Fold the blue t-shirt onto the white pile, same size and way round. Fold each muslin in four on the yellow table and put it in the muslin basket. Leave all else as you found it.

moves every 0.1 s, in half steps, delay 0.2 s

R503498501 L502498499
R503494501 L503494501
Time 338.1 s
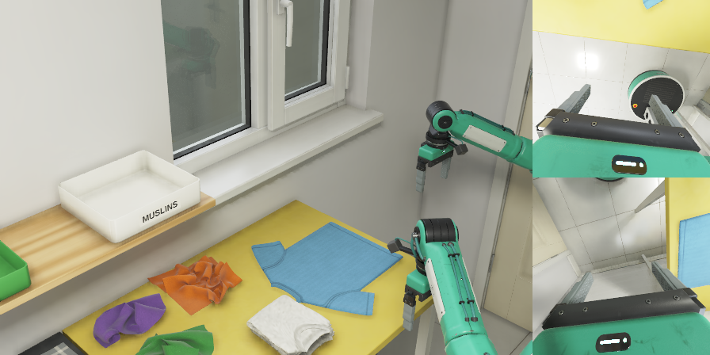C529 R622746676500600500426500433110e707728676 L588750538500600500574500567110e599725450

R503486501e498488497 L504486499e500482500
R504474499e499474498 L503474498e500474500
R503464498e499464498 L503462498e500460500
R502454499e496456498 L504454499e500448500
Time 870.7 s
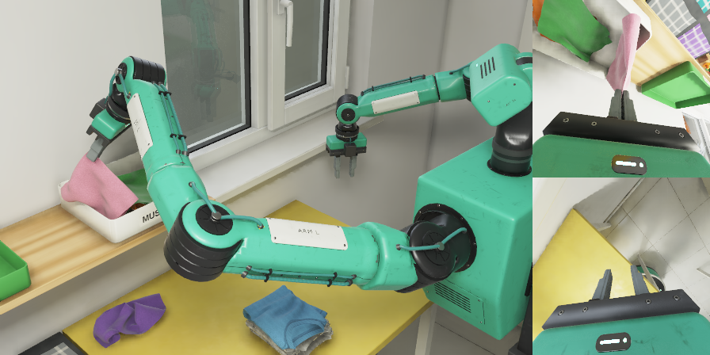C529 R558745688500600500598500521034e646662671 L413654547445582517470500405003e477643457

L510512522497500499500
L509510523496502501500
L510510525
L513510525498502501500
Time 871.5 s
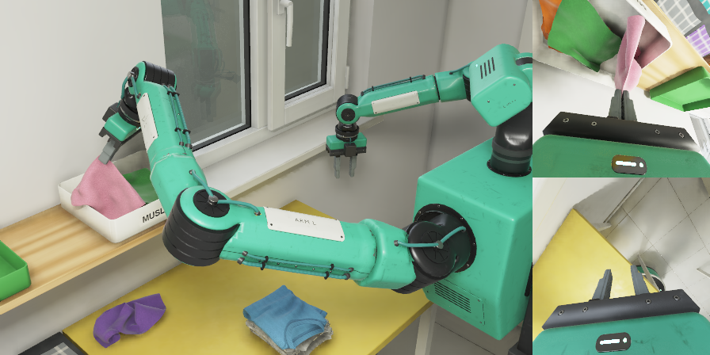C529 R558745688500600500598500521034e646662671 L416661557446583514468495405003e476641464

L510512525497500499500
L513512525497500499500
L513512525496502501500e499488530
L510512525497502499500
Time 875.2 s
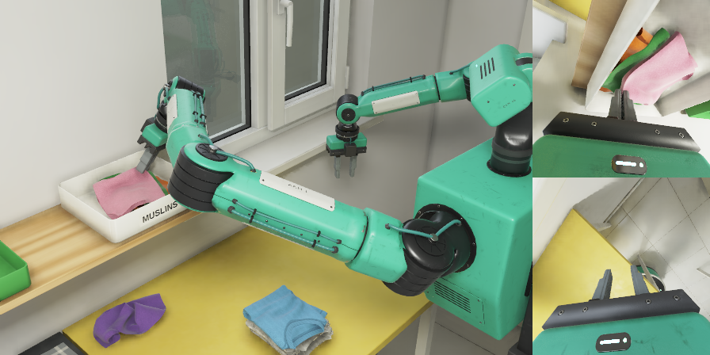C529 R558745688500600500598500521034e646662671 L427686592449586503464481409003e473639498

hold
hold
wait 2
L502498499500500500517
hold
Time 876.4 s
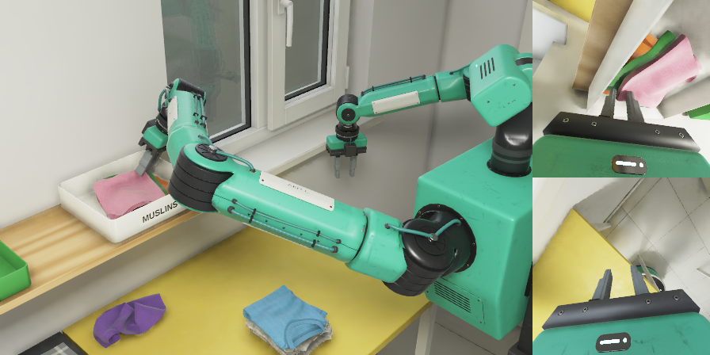C529 R558745688500600500598500521034e646662671 L427688593449586503464481409020e473640499

L515472497
L519468496
L522464500e507482507
L523458501e510478508
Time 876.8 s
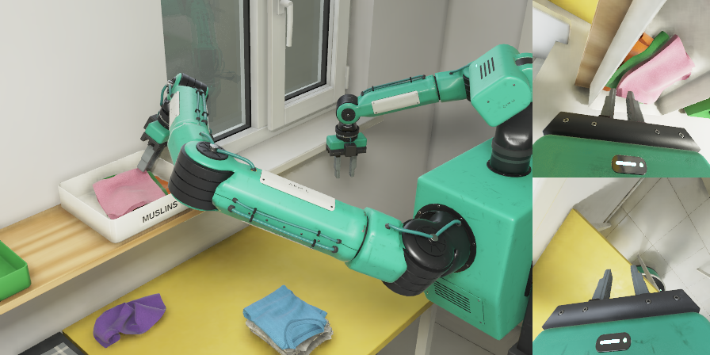C529 R558745688500600500598500521034e646662671 L429684592449586503464481409020e473638499

L524456500e510480510
L526454499
L525456495502498499500
L523458487502494496500
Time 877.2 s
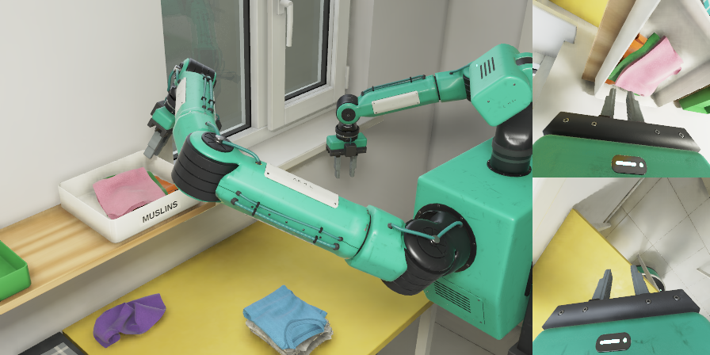C529 R558745688500600500598500521034e646662671 L434675593449586503463481409020e475634499

L522462475503486493500
L523464467504482492500
L528462459505480489500
L530466452506478488500e506486477
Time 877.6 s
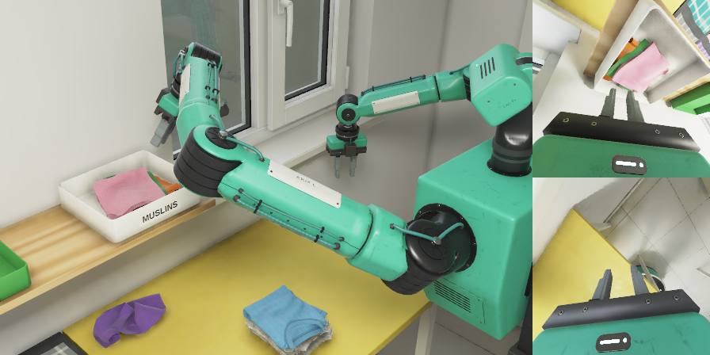C529 R558745688500600500598500521034e646662671 L438667589452588501469484406020e477631497

L533470449506476488500
L533474446504476488500
L531482447504478488500
L531490450505476489500
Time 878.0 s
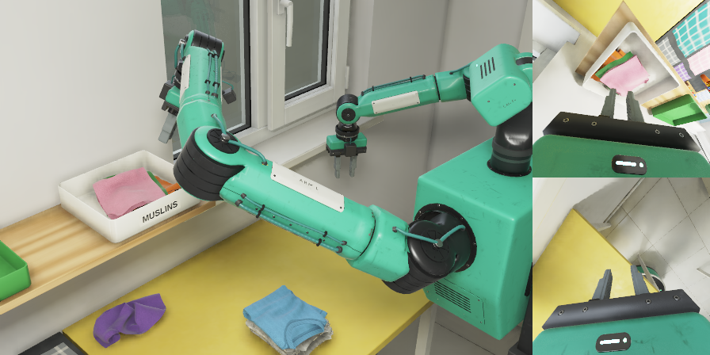C529 R558745688500600500598500521034e646662671 L445659579459591497484490402020e478628490

L532494451506476491500e501502470
L530496452506474491500e503500469
L530498455506474491500
L529500458504474492500
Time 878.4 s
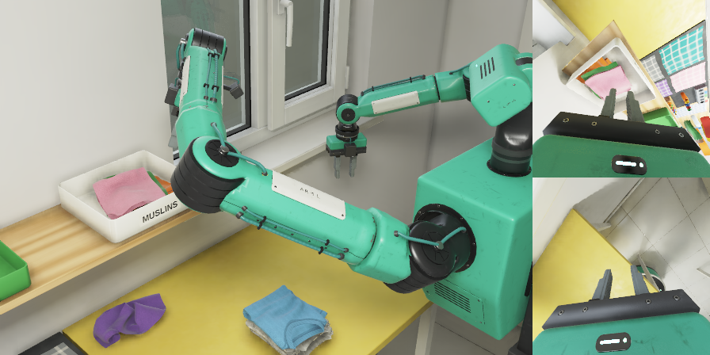C529 R558745688500600500598500521034e646663671 L451658568467594495502495400020e478628482

L527500457504474492500e504502473
L528498459504476492500e510490472
L527500462504476492500e510492472
L526500463504478492500e506500474
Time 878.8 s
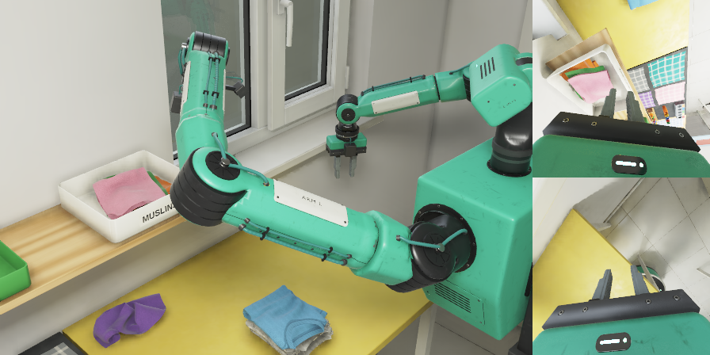C529 R558745688500600500598500521034e646663671 L457658559474596493521498402020e479629474

L523502467503480493500
L520500469503482493500
L520502472504484495500
L519502475502484496500
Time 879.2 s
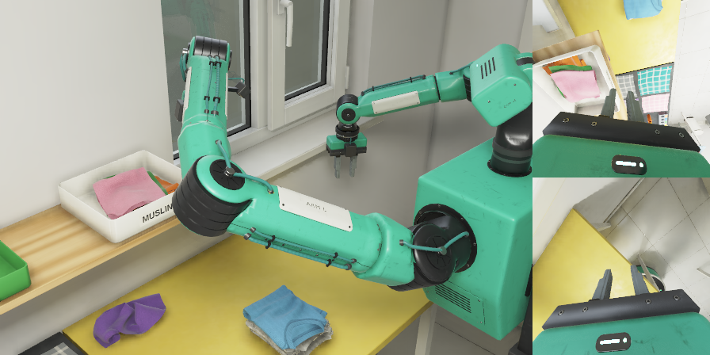C529 R558745688500600500598500521034e646663671 L462658551481598492537500407020e480629466

L516500481502488496500
hold
L503498498
hold
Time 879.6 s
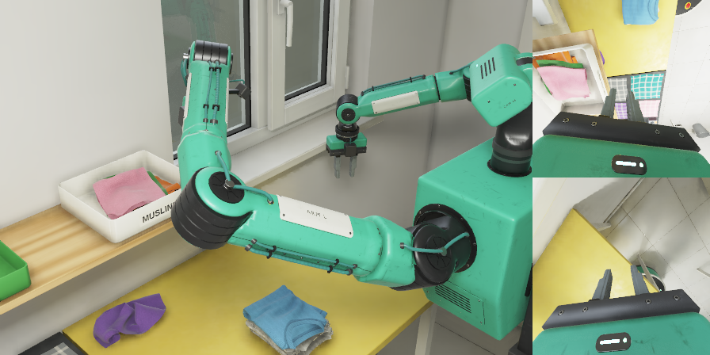C529 R558745688500600500598500521034e646662671 L465659546485599492546500411020e480632462

hold
L505506494503494501522
L509516489506490498500
L511522485509486499500
L513526484509484499500
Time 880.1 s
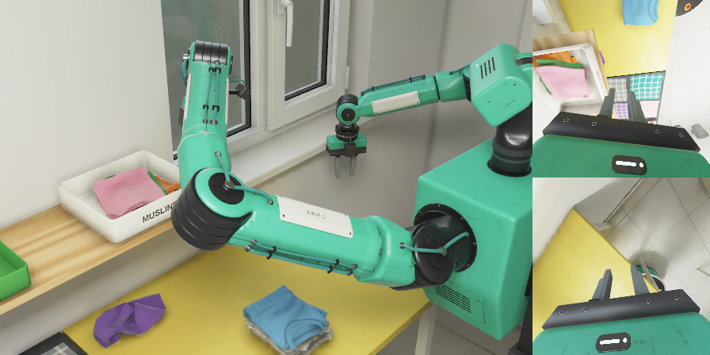C529 R558745688500600500598500521034e646662671 L465660546485599493547501412034e480632461

L513528484509484499500
L513530484509484499500e502520474
L513532484511482498500
L515534483511480498500
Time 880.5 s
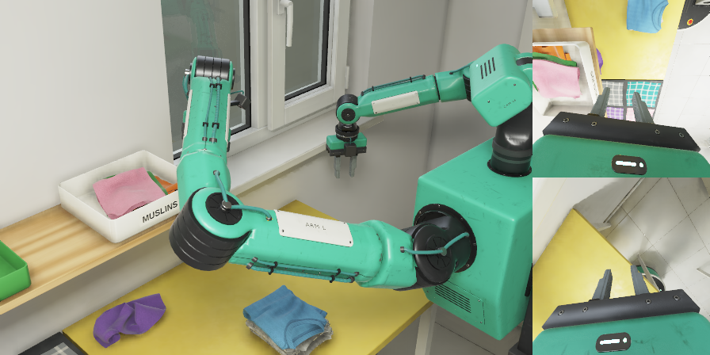C529 R558745688500600500598500521034e646662671 L467666543486599498557506418042e480638455

L513536484511478498500
L512538482513478498500
L510540486513476498500
L508542487513476498500
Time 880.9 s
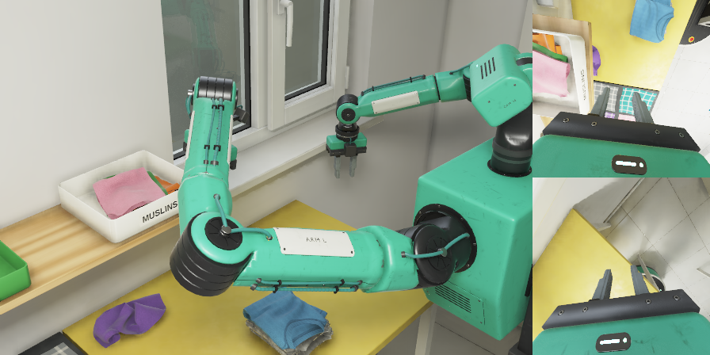C529 R558745688500600500598500521034e646663671 L469674539488599503569511429042e480644448

L505544489513476498500
L502546492513474498500
L501548494512474499500
L499552496512474499500
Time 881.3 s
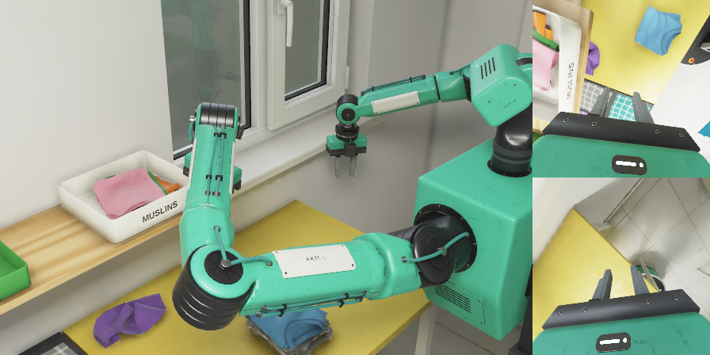C529 R558745688500600500598500521034e646663671 L470683537488599512581517444042e481654441

L498552494512472499500
L498554494512472499500
L498552494513472501500
L498554494513472501500
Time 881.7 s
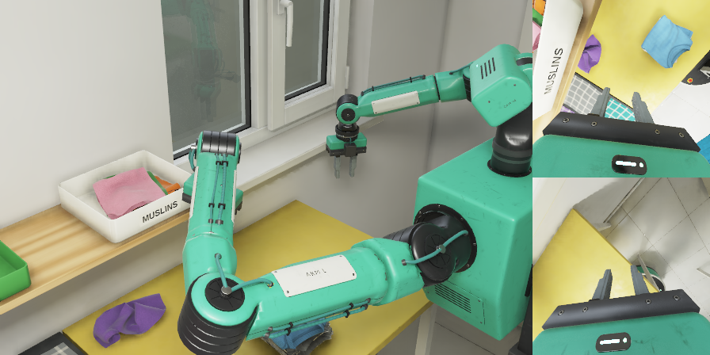C529 R558745688500600500598500521034e646663671 L469695536486597517591520464042e483662435

L498556494512472499500
L497554495512472499500
L497554495513470501500
L498554494513470501500
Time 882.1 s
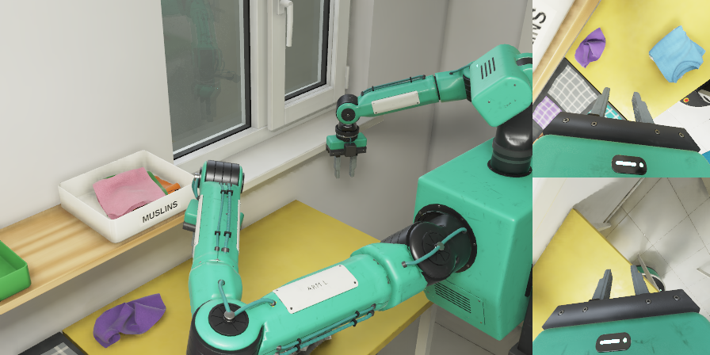C529 R558745688500600500598500521034e646663671 L468708535482596523597522487042e486670430

L500552493512472499500
L497550492513474498500
L493548497513474498500
L489546502515476497500
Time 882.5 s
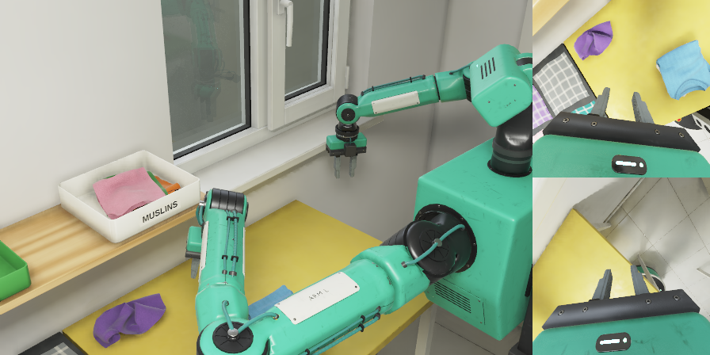C529 R558745688500600500598500521034e646663671 L467720533476593527597522511042e489675426

L486544507515476497500
L484544509515476497500
L480542514513478498500
L479540515513478498500
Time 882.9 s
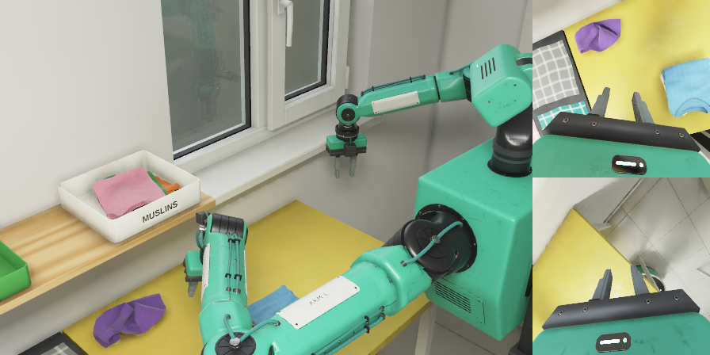C529 R558745688500600500598500521034e646663671 L464731534473591532593517532042e490677424

L478536517513480498500
L478536517512480497500
L476532519512482497500
L476530519511482498500
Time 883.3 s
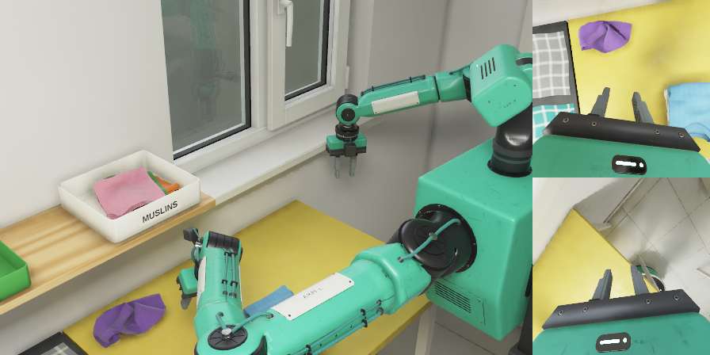C529 R558745688500600500598500521034e646663671 L459741537469588536587511548042e488676427

L478528517511484498500e479498526
Re498506501 L480526516509486499500e483504524
L483522514509486499500e483502524
L486520512509488499500e483498521
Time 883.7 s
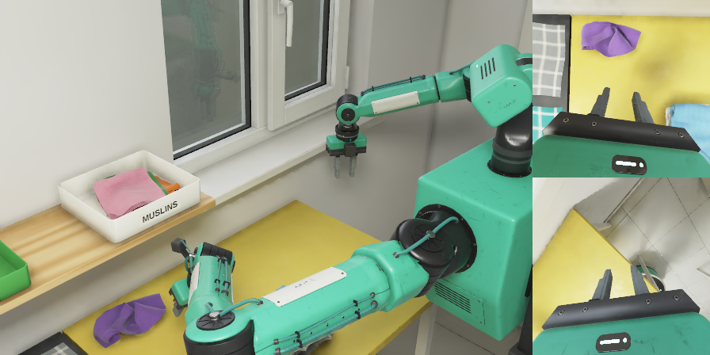C529 R558745688500600500598500521034e646663671 L453748542466586539580504560042e484674432

L491510508506492501500e489500515
Le494500509
L503496501500500500500
hold
